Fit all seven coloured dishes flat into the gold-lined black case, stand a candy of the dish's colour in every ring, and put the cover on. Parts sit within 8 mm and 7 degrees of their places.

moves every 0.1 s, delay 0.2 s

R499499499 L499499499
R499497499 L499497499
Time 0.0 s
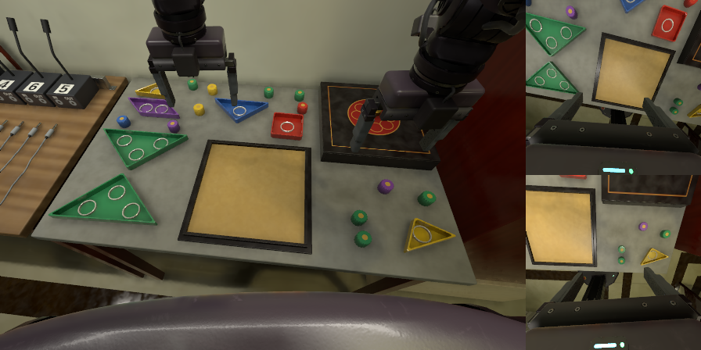C557 R553580317500600500600500503110e603495260 L470579344500600500600500503110e420499287

R499491499e499491502 L499491499e502492502
R500482498e499482502 L500483498e501484502
R500476498e498478502 L500476498e502479501
R499475498e497478501 L499475498e503479500
R499476499e497479502 L499476499e503480501
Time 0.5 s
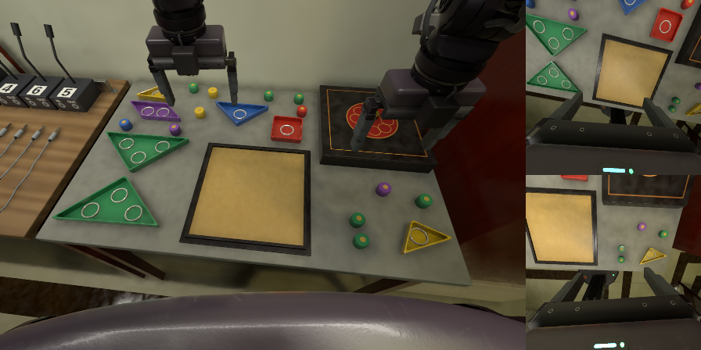C557 R553579317500600500600500503110e602496260 L470579344500600500600500503110e420501287

R499479499e498480503 L499479499e502481502
R499481499e499480503 L499481499e502481502
R500481499e499480503 L499481499e501481502
R500482498e499480503 L500482498e501482502
R499488498e499483505 L500488498e500485503
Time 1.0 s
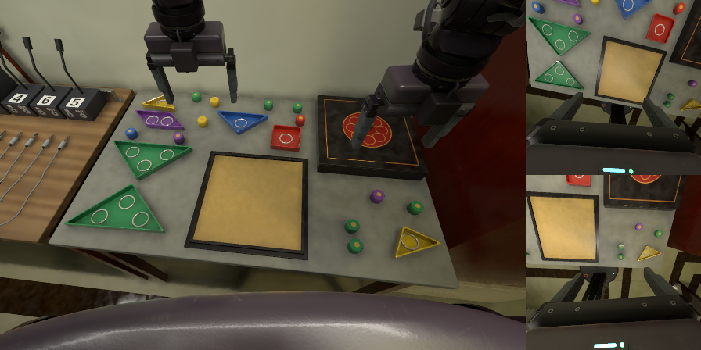C557 R552578317500600500600500503110e602496260 L470577344500600500600500503110e421500286

R499495499
hold
hold
L499498499
hold
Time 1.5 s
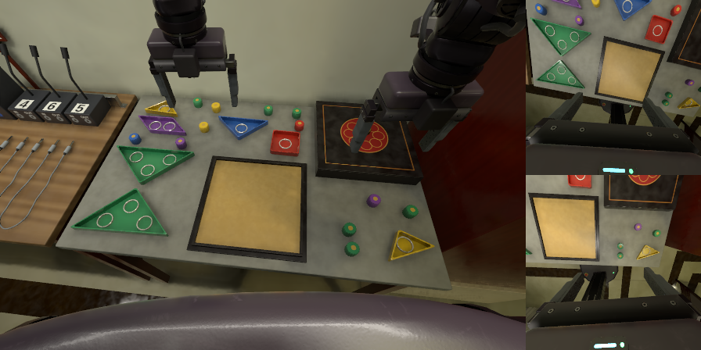C557 R553580317500600500600500503110e602495261 L470579344500600500600500503110e420500287

hold
R500499498
R503498499501501500500
R506497501
R510497501502502500500
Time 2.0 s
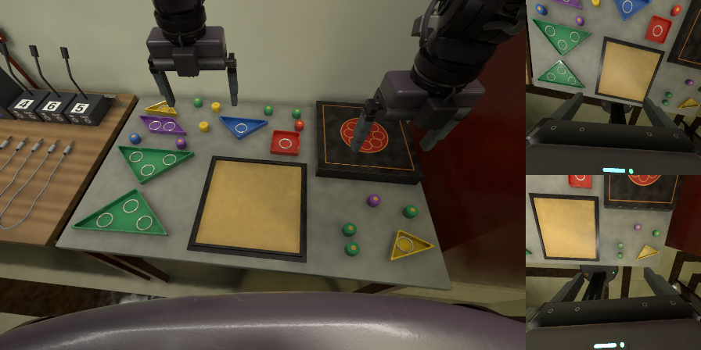C557 R553580317500600500600500503110e603495260 L470579344500600500600500503110e420499287

R513496501502503500500e503500492
R515496501502503501500e503499489
R518495502503503501500e505501488
R520495501504503501500e507503487
R522495500504504501500e508504485
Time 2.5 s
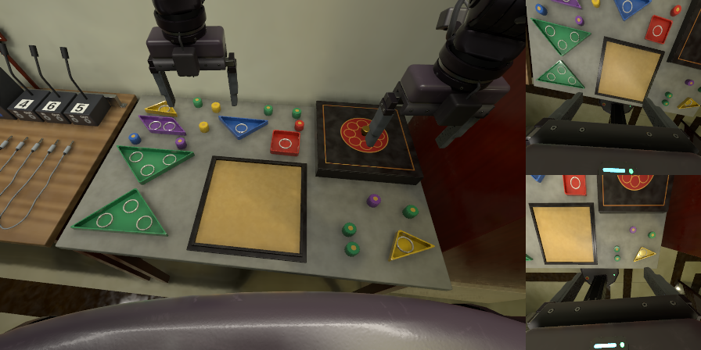C557 R560578319499600504600502498110e605496256 L470579344500600500600500503110e420499287

R524496500503504502500e509506484
R525497499503504502500e509508483
R525498498504504502500e510509482
R525499496504504503500e511511481
R524502495503504504500e512514482
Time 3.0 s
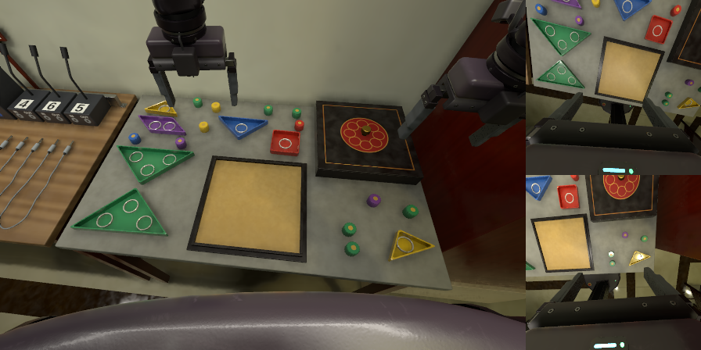C557 R573576319495599511599506491110e611500245 L470579344500600500600500503110e420499287

R523504494503503504500e512516483
R521507494503502504500e512518483
R517509494503501505500e512521485
R513512493503500506500
R510514493503499506500e512525489
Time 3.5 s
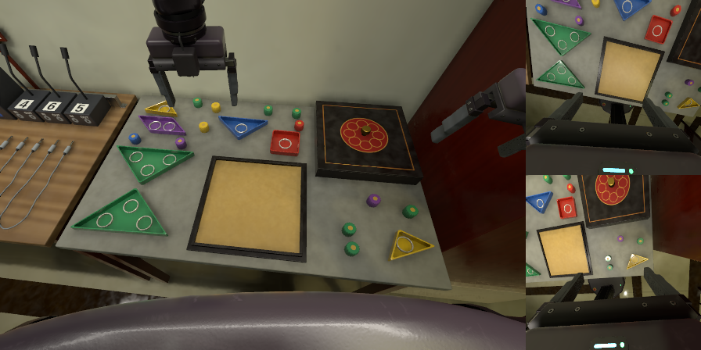C557 R586578318488598517598514486110e618509234 L470579344500600500600500503110e420499287

R506516494502497506500e512527494
R501519495502496506500e511529497
R496520497502495505500e510529500
R491520498502493505500e510530504
R487520498501491505500e509528509
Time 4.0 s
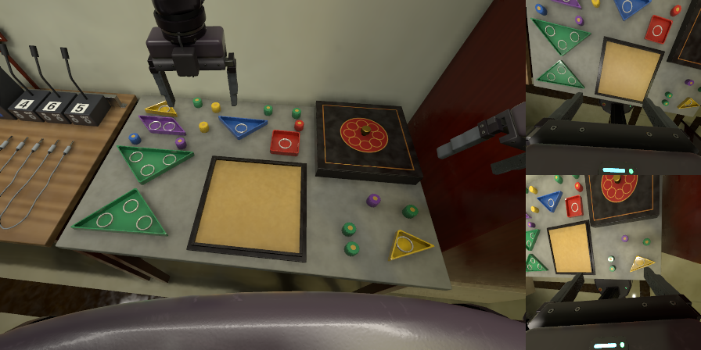C557 R590588315474594521596528492110e625524227 L469579344500600500600500503110e420499287

R483520500502489505500e508529511
R481520501502488504500e507528514
R479518501502487502500e505524518
R477516501502487501500e503521521
R476515501502486501500e502519523
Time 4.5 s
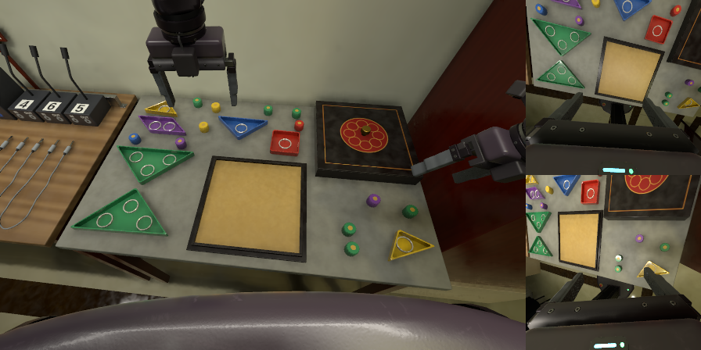C557 R582600316462591517592537513110e629539231 L469579344500600500600500503110e420500287

R476514501502485500500e501514524
R478512501502484498500
R480511500502484497500
R483510499502485496500
R486509499502485495500e498503524
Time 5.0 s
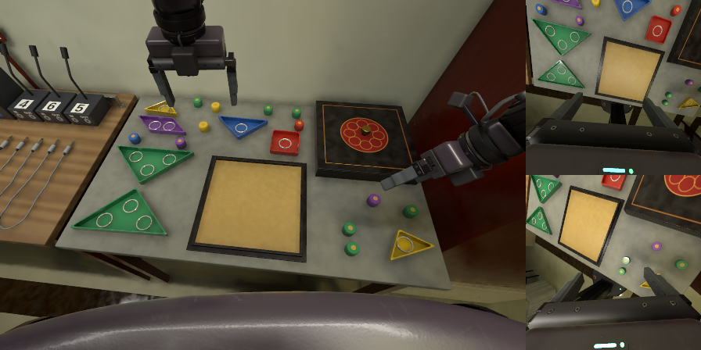C557 R570608317458591509585535540110e630548242 L469579344500600500600500503110e420499287

R490508499503485494500e497495523 Le502500503
R493507499503485493500e496491522 Le502502502
R495505499503484491500e494490523
R499505499502485490500e493487523
R502504500502488491500e495486517
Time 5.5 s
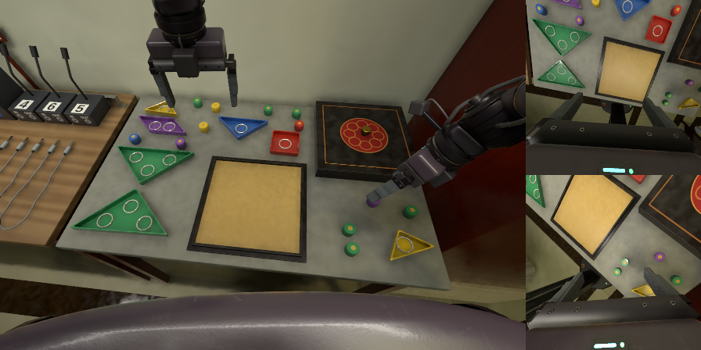C557 R564614317466594502573525564110e629548253 L469579344500600500600500503110e420500287

R505503500502489492500e495488514
R507502499501490492500e495487513
R508501499501492492500e494486512
R509499501501493492500e495486510
R509499500501493493500e495487508
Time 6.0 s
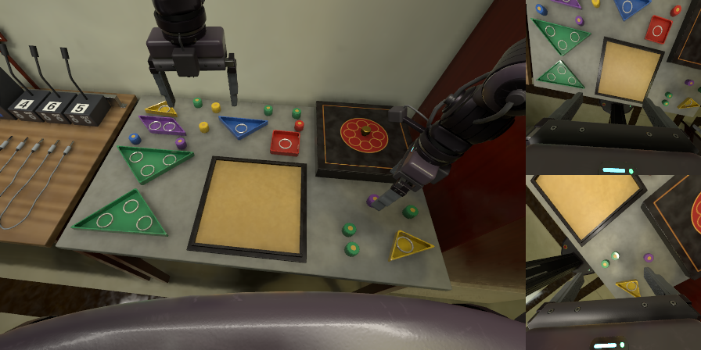C557 R567616317483598499560511579110e626541261 L470579344500600500600500503110e420500287

R509499500501494493500e495489508
R508498500501495494500e496489506
R508498500501496495500e496490505
R507498500500497496500e496491505
R505498499500498497500e497494504
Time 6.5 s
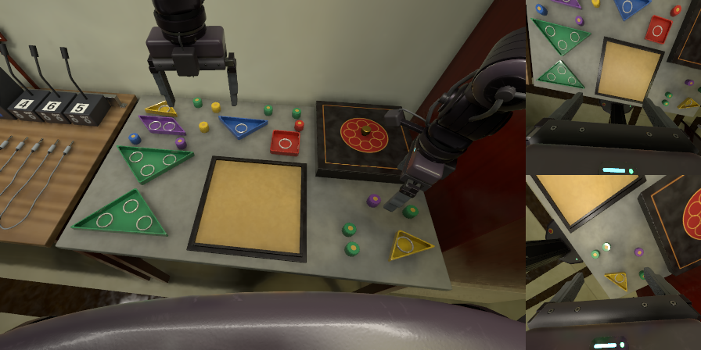C557 R572615318494600500552503586110e624535264 L470579344500600500600500503110e420500287

R503498499500499498500e498496503
R501499499500499498500e498496504
Re498497504
R499499498
hold
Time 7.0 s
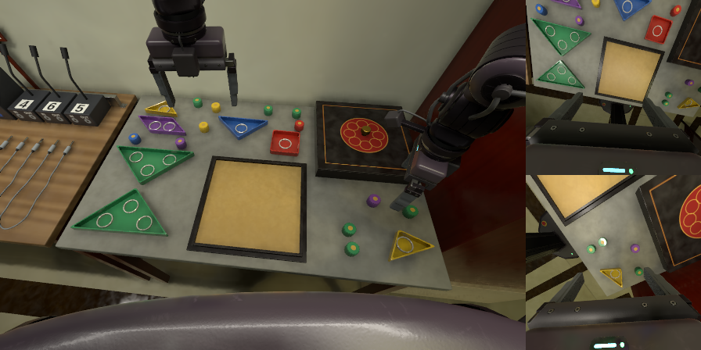C557 R575615319500600500548500588110e623532265 L470579344500600500600500503110e420500287

hold
hold
hold
R498499498
hold
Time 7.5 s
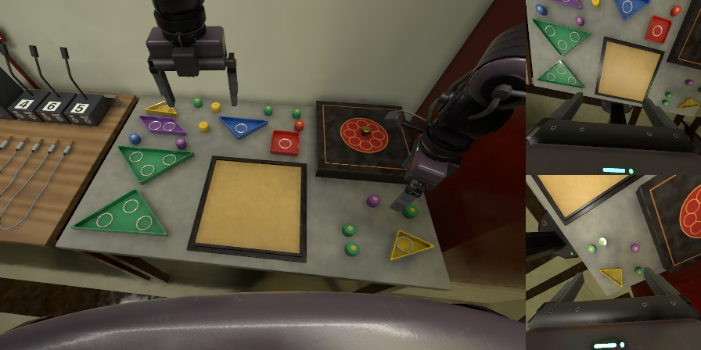C557 R575615319500600500548500588110e623532265 L470579344500600500600500503110e420500287

R498498498
hold
hold
hold
R504507497500500500460 L493506496500504500460
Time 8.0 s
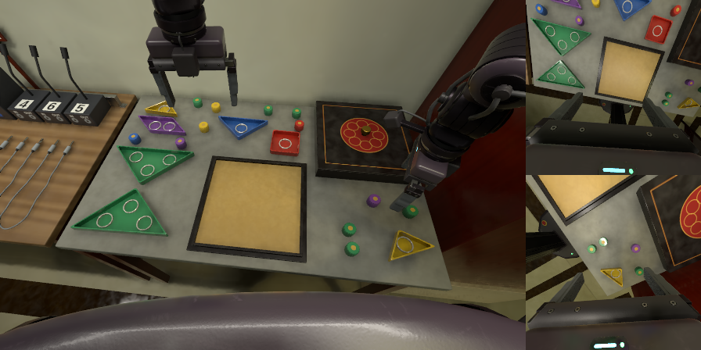C557 R575615318500600500548500588110e623532265 L470579344500600500600500503110e420500287

R510516495500500500460 L485515493500509500460
R518528493501500500460 L473527488500515500460
R525538492 L463536484500521500500
R529543490e509528482 L460540482500525499460e468512490
R530544490500500500460e507528482 L459542482500525499460e467518491
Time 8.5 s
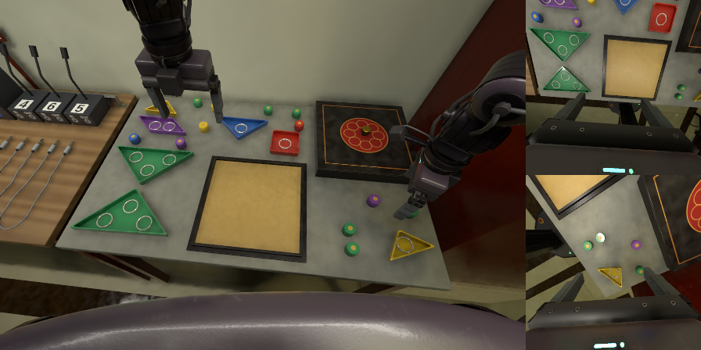C557 R581625316500600500548500588105e625537262 L461588340500600500599500485093e413502286

R531546490500500500460e505521484 L459542482501525500460e464529493
R531545490501500500460e503514487 L458543482500526500460e464533492
R528541491501500499474e501509492 L458543483500526500460e467535490
R524536492 L458543482500525500470e468539487
R517526494 L459542482500525500500e470539483
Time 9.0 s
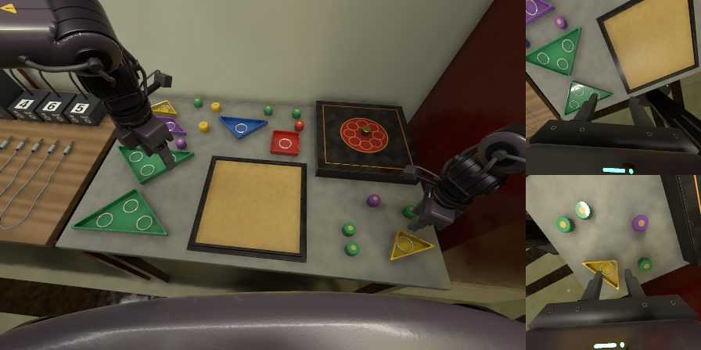C557 R599650312499600500548500588033e629550252 L439612331501600500580499440050e393515280

R510515496 L458542482501526500500e474536479
R504506497 L458542482501526501500e477536477
R501501498 L459543482500526501500e480537476
L459543483500526500500e484534475
L460542483500526500500e487528475
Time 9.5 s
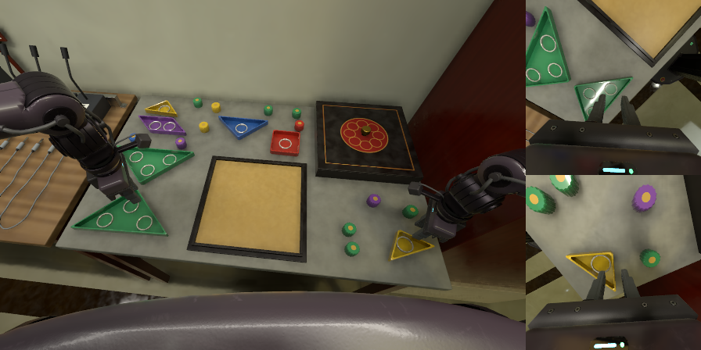C557 R606661310500600500548500588028e629551251 L416637322500600500542500409028e377536268

L462538484501524500500e491521480
L467533486501521500500e495512486
L476524489500515500500e499506492
L486515493500510500500e500506496
L494506497
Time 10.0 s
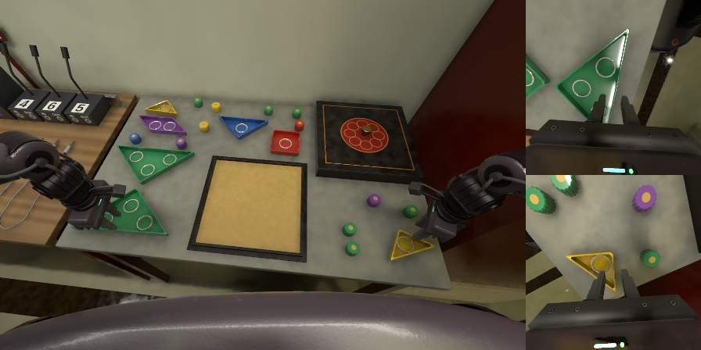C557 R606661310500600500548500588028e630551251 L396658313501600499499499400028e371549256

hold
L500499499
hold
hold
hold
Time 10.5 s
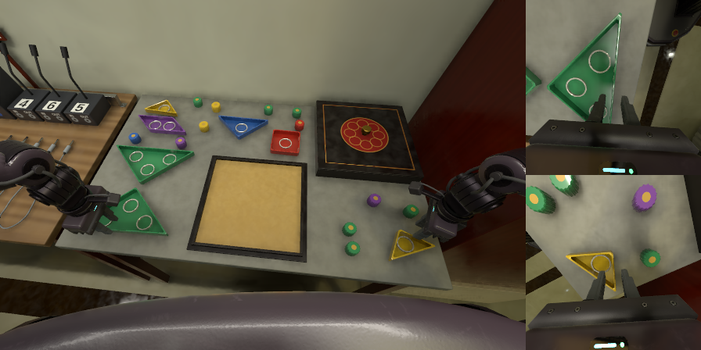C557 R606660310500600500548500588028e629551251 L393660312501600499493499400028e370551254

hold
R500500500
L501499498
hold
L500499499
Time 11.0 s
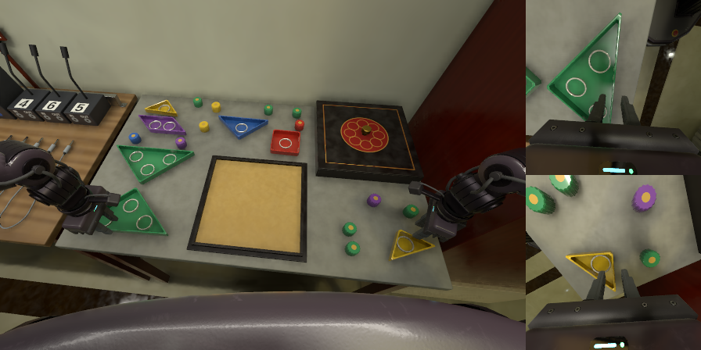C557 R606660310500600500548500588028e630551251 L393660312501600499493499400028e370551254

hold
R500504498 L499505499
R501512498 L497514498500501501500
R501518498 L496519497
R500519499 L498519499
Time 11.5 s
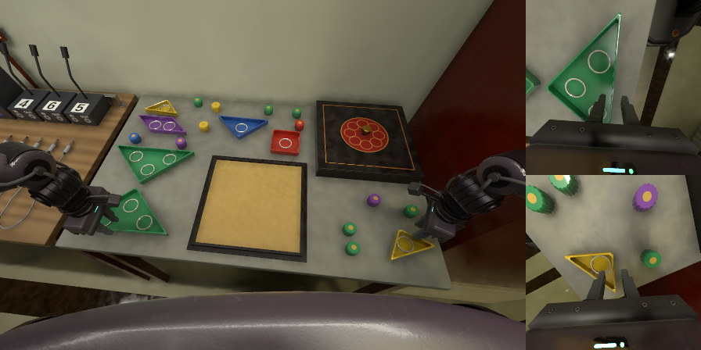C557 R606662310500600500548500588028e629551252 L393662312500600499493499400028e370551254

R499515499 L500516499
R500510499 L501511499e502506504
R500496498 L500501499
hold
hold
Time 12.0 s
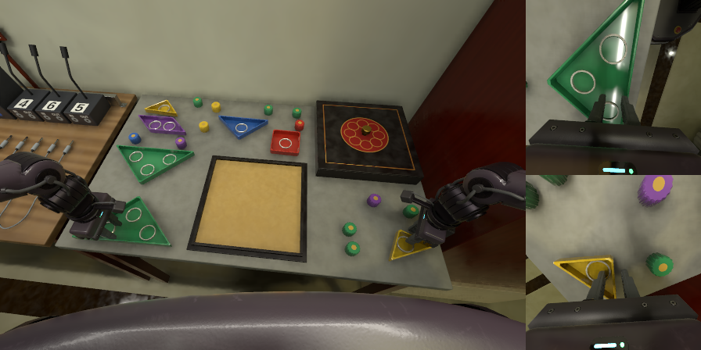C557 R606670309500600500548500588028e628553257 L392668311500600499493499400028e371552257

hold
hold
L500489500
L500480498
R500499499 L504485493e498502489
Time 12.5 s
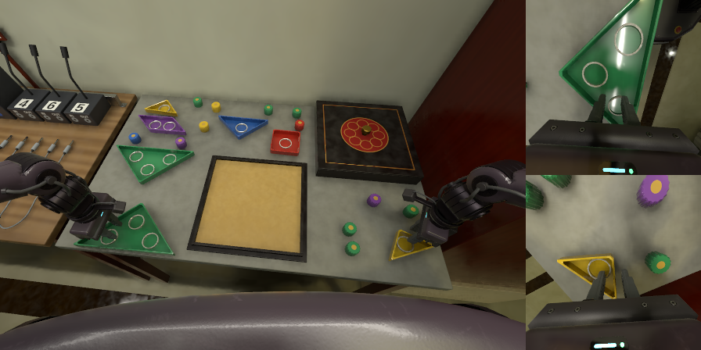C557 R606668309500600500548500588028e629552255 L392668311500600499492499400028e371552257

L508494486e497503489
L513498477500501500500
L518497472
L515495476500501500500
L509494485
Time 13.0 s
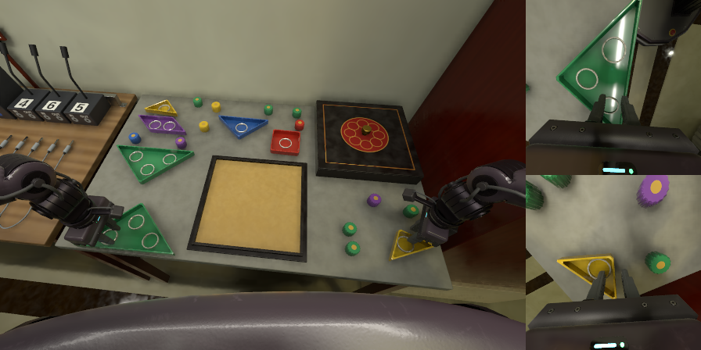C557 R606668309500600500548500588028e629552255 L397662304500600500492499400028e369552250

L504496493
hold
hold
hold
R499504499 L501509499
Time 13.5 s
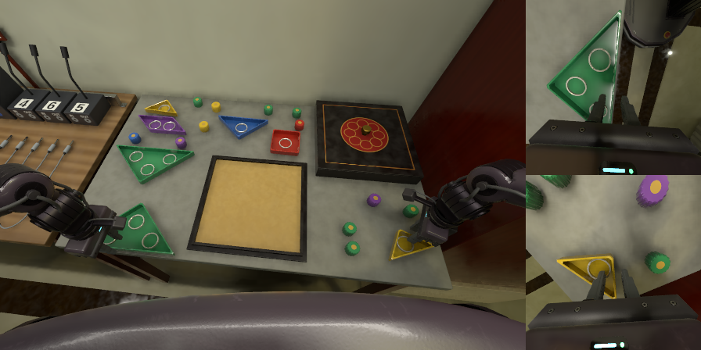C557 R606668310500600500548500588028e629552256 L400660299500600500491500400028e368552245

R498508500 L501518499
R499507500 L500520499
L500518499
R500499499500501500500 L500513499
L500508499
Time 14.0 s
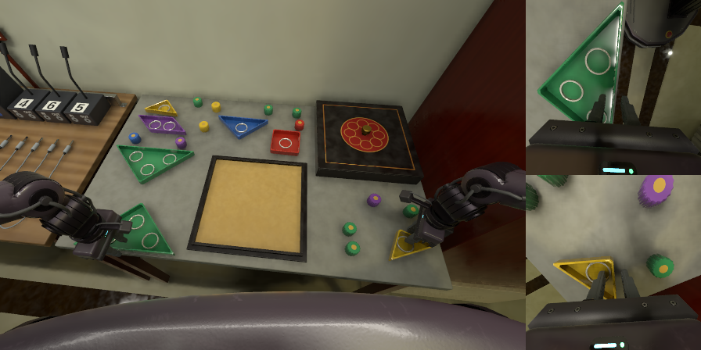C557 R606671310500600500548500588028e628553257 L401668299500600499491499400028e369553248

hold
hold
L499500500
hold
R500500499500500500472 L500499499500500500472
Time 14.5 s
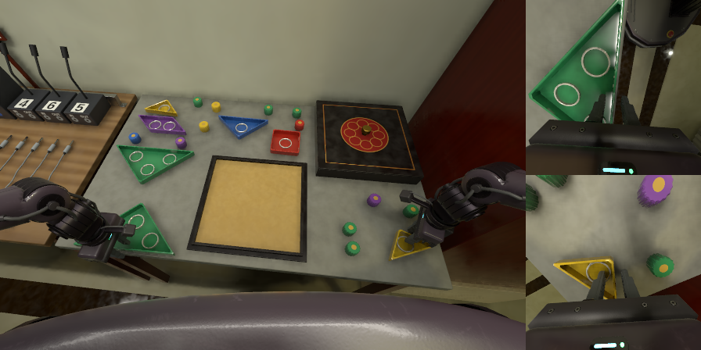C557 R606671310500600500549500587028e628553257 L401671299500600499491499400028e369554250

hold
hold
L500500499
hold
hold
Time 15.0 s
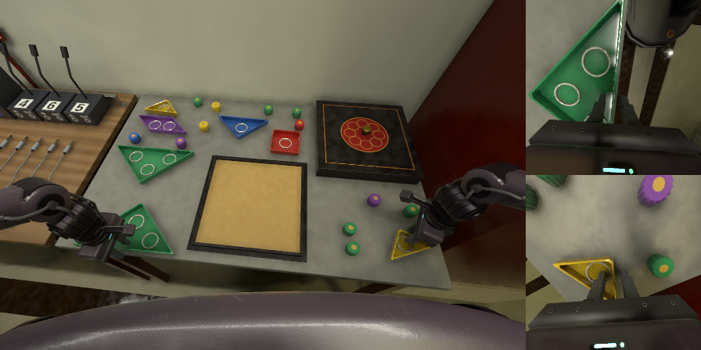C557 R606671310500600500549500587020e628553258 L401671299500600499491499400020e369554250

hold
hold
R499497499 L500498499
R499488499 L500488499
R499478500500499500500 L500477500
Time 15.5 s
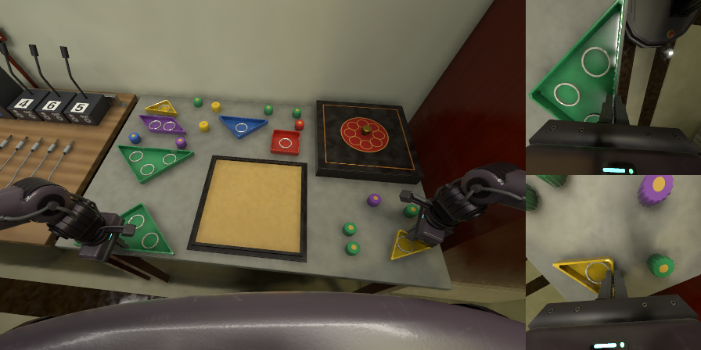C557 R606671310500600500549500587003e628553258 L401671299500600499491499400004e369554250

R493473502500495500500 L500472500
R484475505500489500500 L502473499
R471484510500479500500 L510483499
R458495515499470500500 L520495501
R452500517499467500500 L536500502e505500527
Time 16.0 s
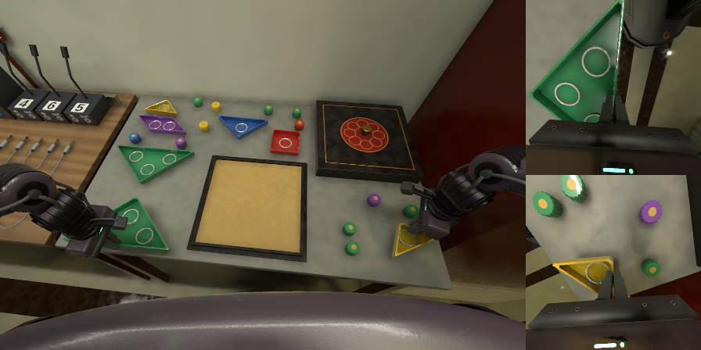C557 R600660312500600500537500593003e629551255 L401659299500600499491499400004e368553245

R451500518500466500500e484504541 L551499502e508499538
R451499517500466501500e480506541 L558498501
R452499514500466501500e475501543 L560498499501501499500
R455496515501468501500 L561497499
R460495513500472500500 L561498500
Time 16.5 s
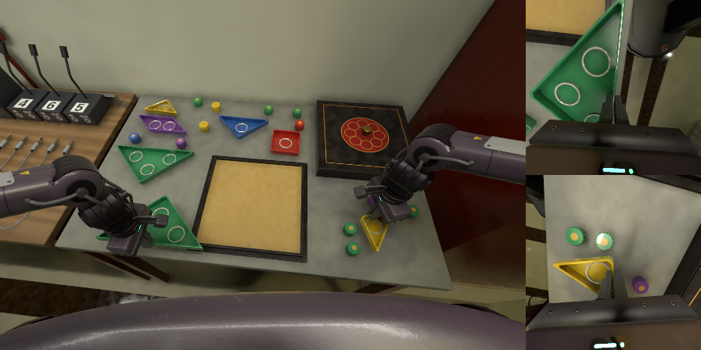C557 R576659320500600499479501598003e621552275 L423660299499600499491499400004e373553261

R472495509500480500500 L560499500501500500500
R483495506500488501500 L560498501e545511548
R492497501500494501500 L561498501e549509544
L561498500501501499500e552510537
L556498500e552510529
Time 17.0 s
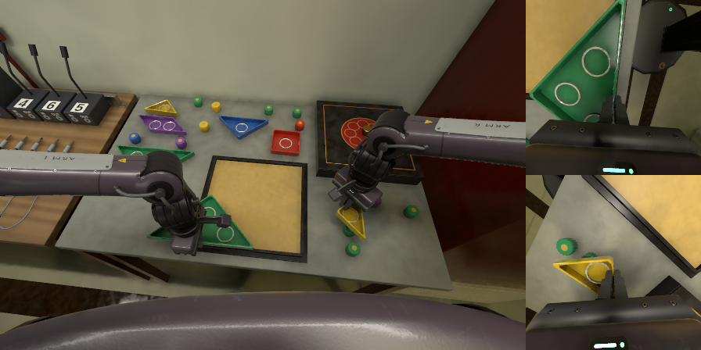C557 R557658327500600500437500578003e611551290 L460660300499600499491499400004e392558289

L548498500e546509521
L535498500e533506513
L521498500e521503507
R499499499500500499500 L508498500e511500503
L501498499
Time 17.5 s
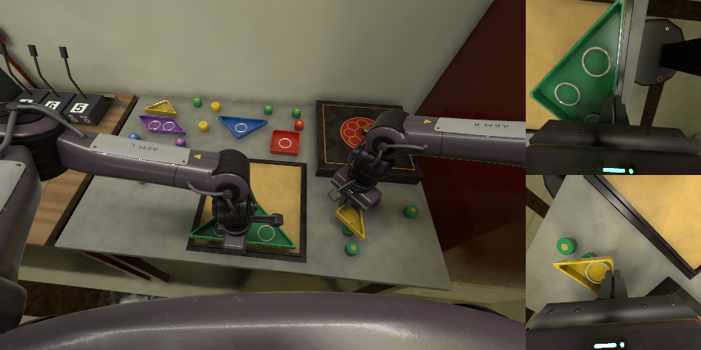C557 R556658327499600500437500577003e609551290 L484659301499600500490500401004e416563304

R499498499
L499499499501500500500
hold
L499503500
L499508501501499500500
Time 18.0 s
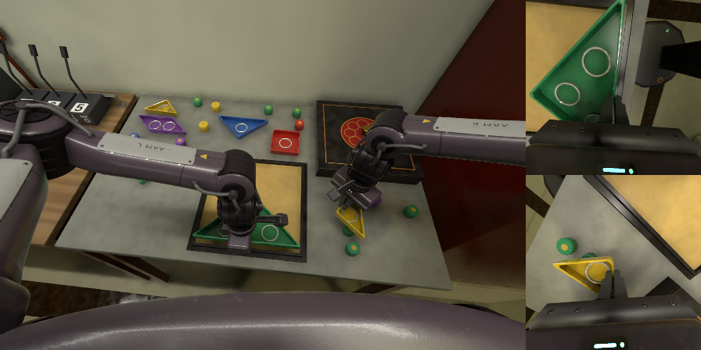C557 R557657327500600500437500577003e610551290 L487659301500600500490500401004e419563305

L499512500
L499513499
L499511499
L499509499
L499506498
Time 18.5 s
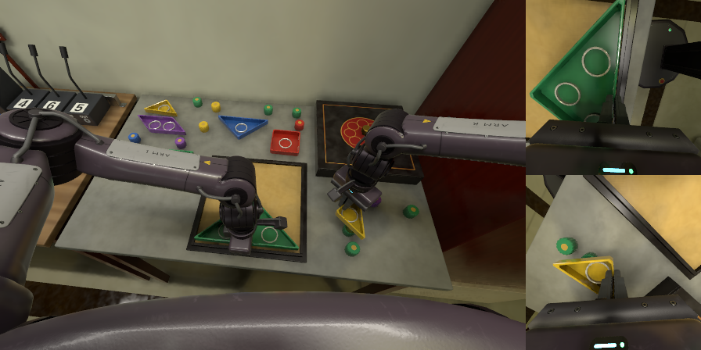C557 R557657327500600500437500577003e610551290 L487665301500600500491500400004e420566304

L499503497
hold
L499499499
hold
hold
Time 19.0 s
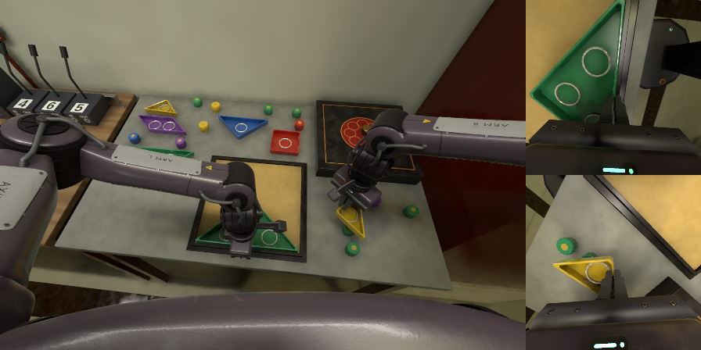C557 R557657327500600500437500577003e610551290 L487669301500600500491500400004e420568304

hold
hold
hold
hold
hold
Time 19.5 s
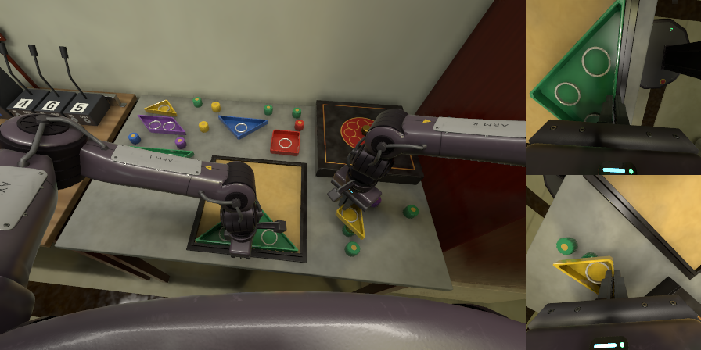C557 R557658327500600500437500577003e610551290 L487669301500600500491500400004e420569304

L498500499500500500524
hold
hold
hold
hold
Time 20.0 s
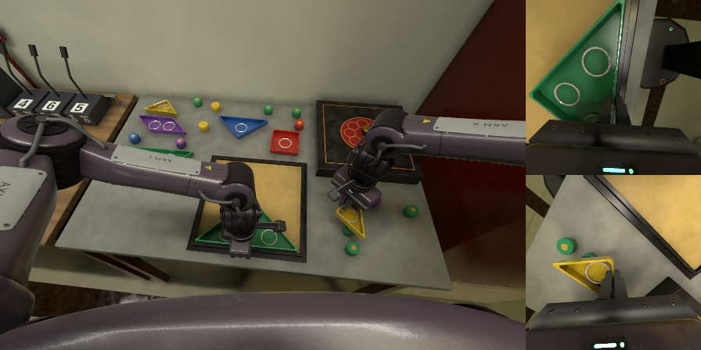C557 R557657327500600500437500577003e609551290 L487669301500600500491500400015e420569304

hold
R495499499 L500493499
R487499498 L500483499
R474499497 L495481497
R459500495 L487488493
